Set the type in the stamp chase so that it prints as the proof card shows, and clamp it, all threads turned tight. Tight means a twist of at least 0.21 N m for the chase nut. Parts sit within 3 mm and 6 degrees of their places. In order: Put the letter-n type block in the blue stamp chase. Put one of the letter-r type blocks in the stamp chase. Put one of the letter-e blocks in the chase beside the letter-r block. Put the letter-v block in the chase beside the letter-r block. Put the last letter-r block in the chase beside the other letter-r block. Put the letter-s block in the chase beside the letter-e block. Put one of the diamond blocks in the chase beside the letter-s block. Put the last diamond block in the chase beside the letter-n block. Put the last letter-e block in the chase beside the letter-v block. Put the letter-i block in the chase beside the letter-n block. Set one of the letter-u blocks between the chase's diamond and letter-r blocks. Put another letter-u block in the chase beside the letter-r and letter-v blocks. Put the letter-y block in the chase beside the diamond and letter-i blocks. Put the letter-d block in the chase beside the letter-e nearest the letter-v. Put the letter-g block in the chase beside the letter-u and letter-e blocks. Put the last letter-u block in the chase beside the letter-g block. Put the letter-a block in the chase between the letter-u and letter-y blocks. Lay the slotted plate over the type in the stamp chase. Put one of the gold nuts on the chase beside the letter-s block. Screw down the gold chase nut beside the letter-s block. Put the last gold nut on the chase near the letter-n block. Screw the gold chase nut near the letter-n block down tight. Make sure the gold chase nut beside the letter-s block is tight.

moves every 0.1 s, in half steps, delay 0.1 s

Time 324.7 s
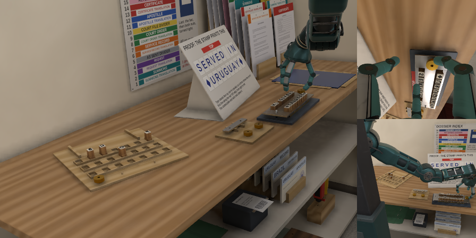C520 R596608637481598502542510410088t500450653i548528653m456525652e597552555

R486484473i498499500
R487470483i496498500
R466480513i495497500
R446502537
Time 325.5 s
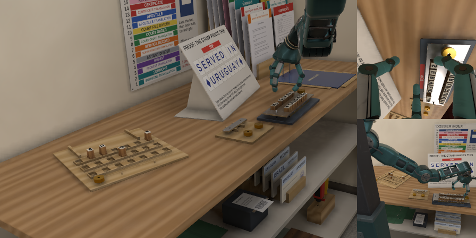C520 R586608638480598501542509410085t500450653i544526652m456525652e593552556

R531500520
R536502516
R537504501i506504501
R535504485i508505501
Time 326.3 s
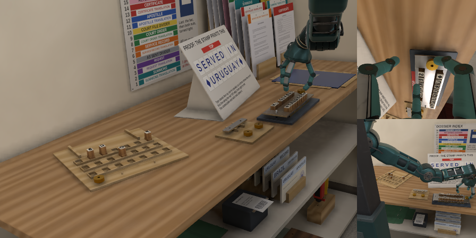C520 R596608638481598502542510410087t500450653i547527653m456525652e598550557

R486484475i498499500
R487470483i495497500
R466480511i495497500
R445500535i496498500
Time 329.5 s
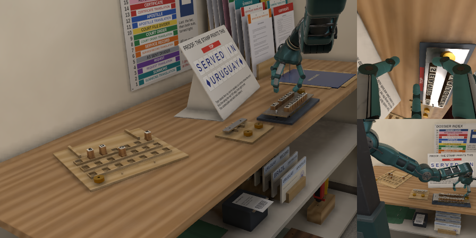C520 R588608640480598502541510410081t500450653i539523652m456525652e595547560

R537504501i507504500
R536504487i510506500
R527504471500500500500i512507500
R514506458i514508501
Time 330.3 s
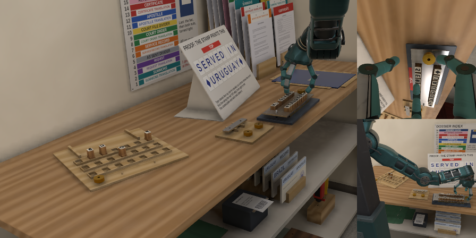C520 R595608634480598503542511410089t500449653i550529653m456525652e597555553

R468480512
R446502537i497498500
R457520533
R487526516
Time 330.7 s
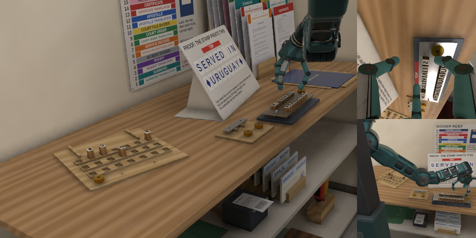C520 R588605636480598502542510410085t500450653i545526653m456525652e594554554

R511520511
R522504519
R531500520
R536502516i505503500
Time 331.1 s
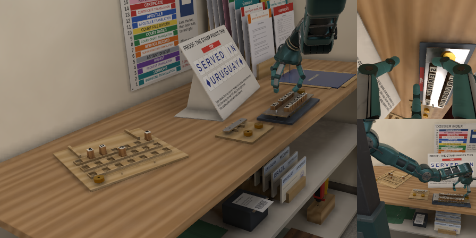C520 R588608640480598502542510410082t500450653i540523652m456525652e594549558

R537504503
R536502487i509505501
R527504471i510506501
R514506458i512507501
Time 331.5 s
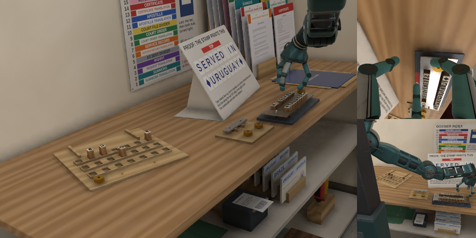C520 R594608642480598503542511410080t500450653i537522651m456525652e597545560

R497508456i508505501
R483500466i503502500
R484482474i497498500
R487470483i495497500
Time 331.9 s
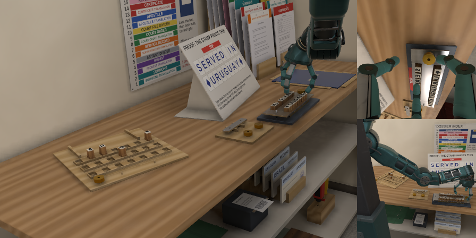C520 R594608633480598502542511410089t500449653i549528653m456525652e596556552

R468480512i495497500
R446502537
R457520533
R487526516
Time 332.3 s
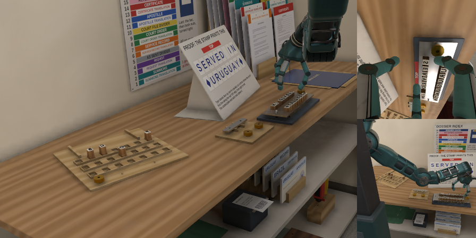C520 R587605637480598502542510410085t500450653i544526653m456525652e593553556

R511520511
R522504519
R531500520
R536502516i505503500
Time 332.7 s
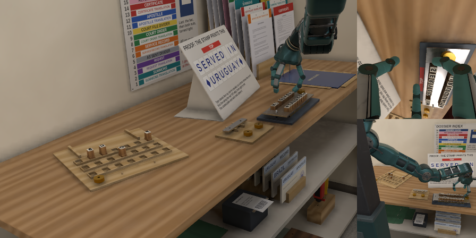C520 R588608640480598502542510410082t500450653i540523652m456525652e594549558

R537504501
R536502487i509505501
R527504471i510506501
R514506458i512507501
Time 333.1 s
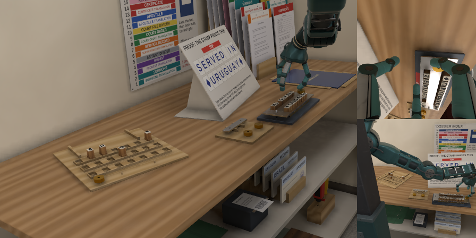C520 R594608642480598503542511410079t500450653i537521651m456525652e597545560

R496508455i509505500
R483502466
R486482475i497498500
R487470483i495497500
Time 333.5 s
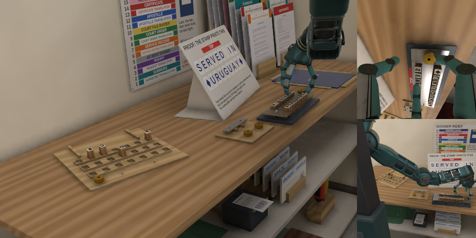C520 R595608634480598502542511410089t500449653i549529652m456525652e597555553

R467480510i495497500
R445500535
R455506534
hold
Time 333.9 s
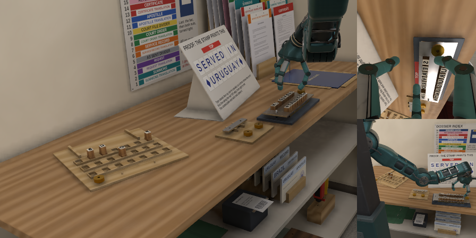C520 R587605637480598502542510410085t500450653i545526652m456525652e593553556

hold
hold
hold
hold
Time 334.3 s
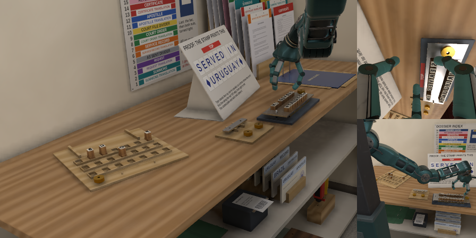C520 R586605638480598502542510410085t500450653i544526652m456525652e592553556

R500514500
R505526502
R512520510
R520504520
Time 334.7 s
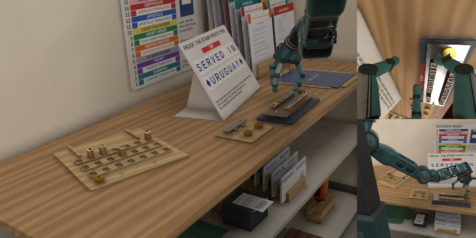C520 R586608638480598502542510410085t500450653i544526652m456525652e593553556

R529500521
R536502516
R539504501i507504501
R536502487i509505501
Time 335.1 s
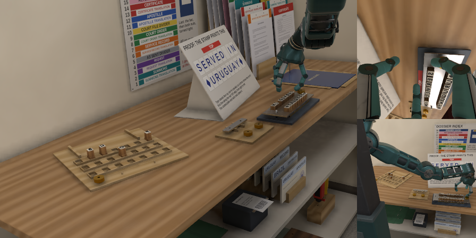C520 R592608642480598502542511410080t500450653i537522652m456525652e597545561

R525504469i511506501
R512506459i512507501
R495508457i508505501
R484500468i502501500
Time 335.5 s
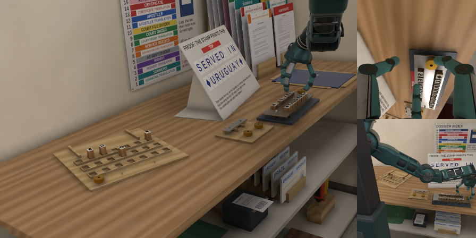C520 R596608637480598502542511410088t500449653i548527653m456525652e598553555

R484482474i497498500
R487468483i495497500
R468480512
R446502537
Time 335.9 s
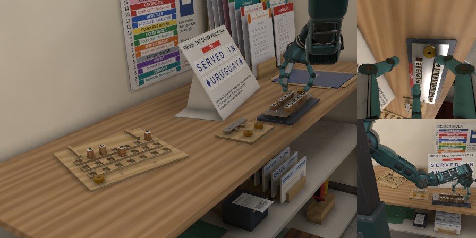C520 R593604632480598503542511410086t500450653i546526653m456525652e595556552

R457520533
R487528516
R511520511
R522504518
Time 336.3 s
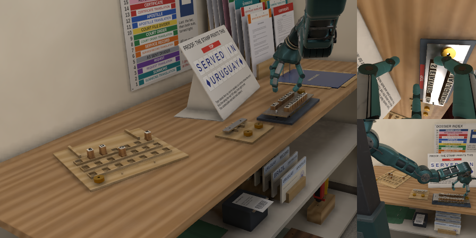C520 R586609638480598501542510410084t500450653i543525653m456525652e593551557

R531500520i502501500
R536502516
R539504502i507504500
R538504488i510506501
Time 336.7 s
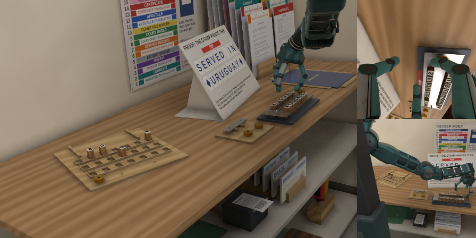C520 R591608641480598502542510410079t500450653i536521652m456525652e596546560

R530502472i513508501
R516504458i515509501
R498508449i514508500
R483502461
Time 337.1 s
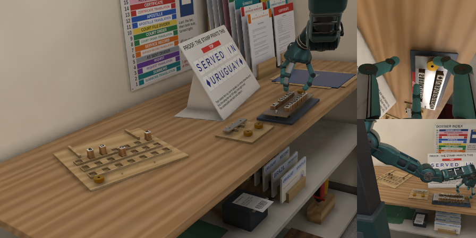C520 R596608638481598503542511410086t500449653i546527652m456525652e598550557

R485484476i497499500
R488472485i494496500
R468478512
R445500535i496498500
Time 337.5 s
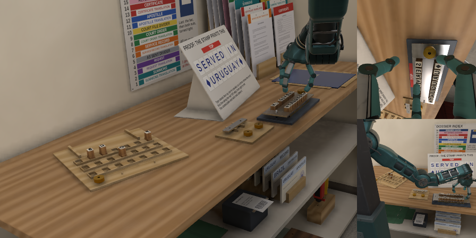C520 R593605632480598502542511410087t500450653i547527652m456525652e595556552

R457520533
R487528516
R511520511
R522504518
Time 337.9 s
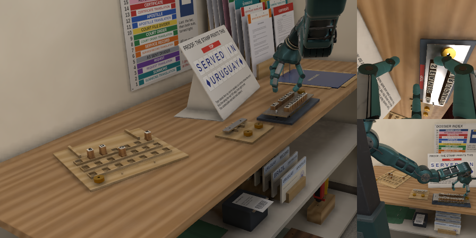C520 R586608638480598501542510410085t500450653i544526652m456525652e593552556

R531500520
R536502516
R539504502i506504501
R536502487i509505501
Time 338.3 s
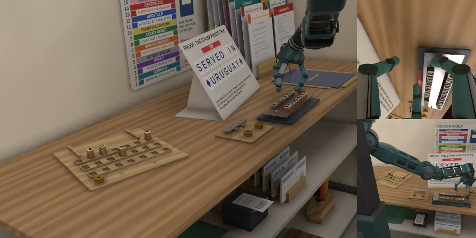C520 R591608642480598502542510410080t500450653i538522652m456525652e596545561

R527504471i511506501
R514506458i513507501
R496508455i509505501
R483500466i503502500
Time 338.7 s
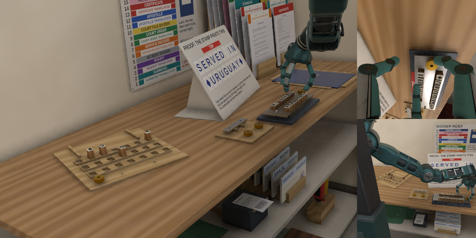C520 R596608638481598502542511410087t500449653i546527652m456525652e598550557

R486482475i497498500
R487470483i495497500
R468480512i495497500
R445500535
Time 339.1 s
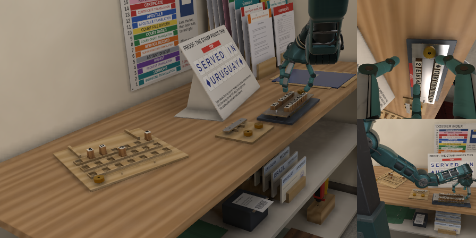C520 R594605632480598503542511410087t500450653i547527653m456525652e596557551

R454506532
hold
hold
hold
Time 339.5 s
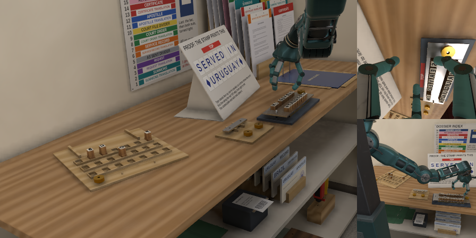C520 R585606638480598502542510410085t500450653i544525653m456525652e592553556

R502500499
hold
R501508502
R503520501
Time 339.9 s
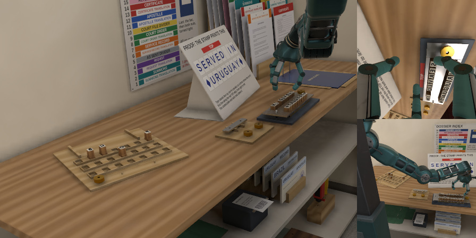C520 R586606638480598502542510410085t500450653i544525653m456525652e593553556

R508522505
R516512515
R525502523
R533502520
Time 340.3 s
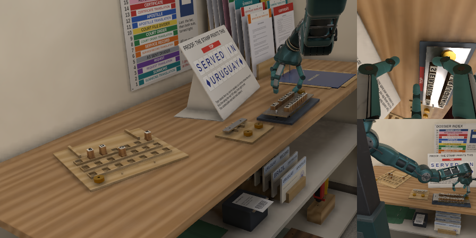C520 R587609639480598502542510410082t500450653i541523652m456525652e593550557

R538502509i506504500
R538502494i508504500
R530504478i510506501
R518506463i511507501
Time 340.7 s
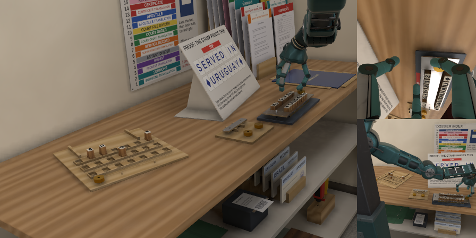C520 R594608642480598503542511410080t500450653i537521652m456525652e597545561

R503508456i510506501
R488506462
R483490472i498499500
R489474476i495497500
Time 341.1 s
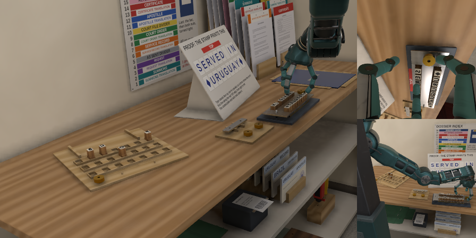C520 R595609635480598503542511410089t500449653i549528653m456525652e597554554

R480472497
R452490526
R448512539
R470526524
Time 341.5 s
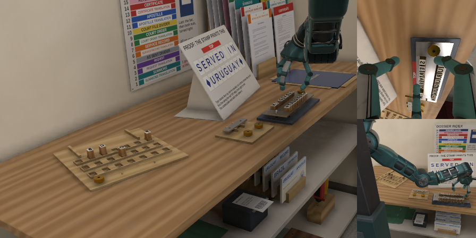C520 R590605635480598502542511410085t500450653i544526653m456525652e594555553

R500524513
R516512515
R527500522
R535500519
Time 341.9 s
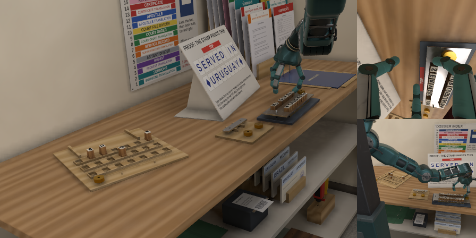C520 R588609640480598502542510410082t500450653i540523652m456525652e594548559

R538504509i505503500
R538504494i507504500
R532504477i510506501
R520504463i511507501
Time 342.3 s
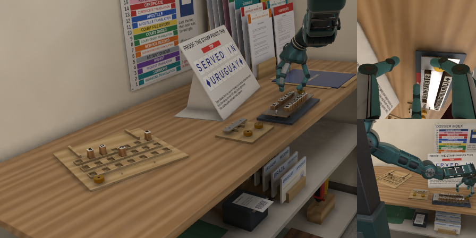C520 R595608642480598503542511410080t500450653i537522651m456525652e598546560

R503508456i511506501
R488506462
R483492472i498499500
R489474476i495497500
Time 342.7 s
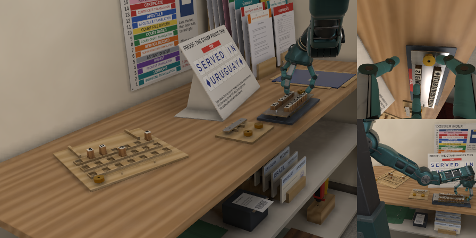C520 R595609635480598503542511410089t500449653i549528653m456525652e597554554

R479472495
R452490526
R448512539
R471526526
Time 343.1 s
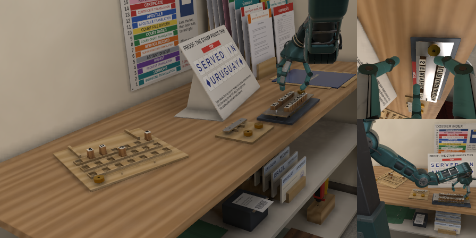C520 R588605636480598502542511410085t500450653i544526653m456525652e593553555

R500524513
R518510515
R529500519
R535502519
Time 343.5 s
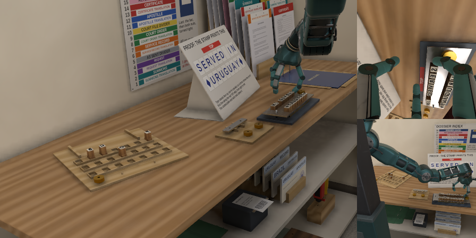C520 R587609639480598502542510410082t500450653i541524652m456525652e593550558

R538504509i505503500
R537504495i508504501
R530504478i510506501
R520506463i512507501
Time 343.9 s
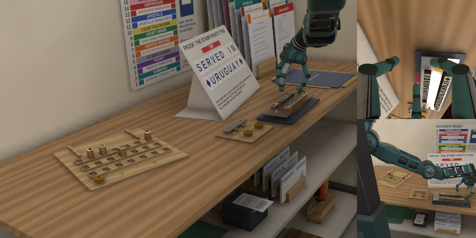C520 R594608642480598503542511410079t500449653i537521651m456525652e598546560

R507508455i512507501
R489506459i506504500
R483492472i499500500
R487474477i496498500
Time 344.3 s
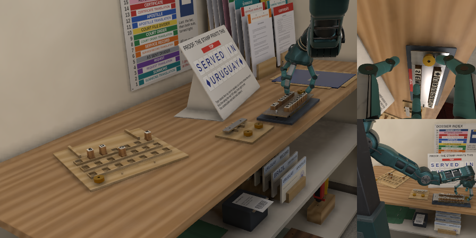C520 R595609634480598502542511410089t500449653i549528652m456525652e597556552

R480472497i495497500
R454490526
R447506537
R468506523
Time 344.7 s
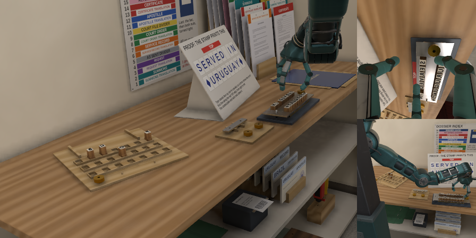C520 R590605635480598502542511410086t500450653i545526652m456525652e594555553

hold
R502498499
R502498499
hold
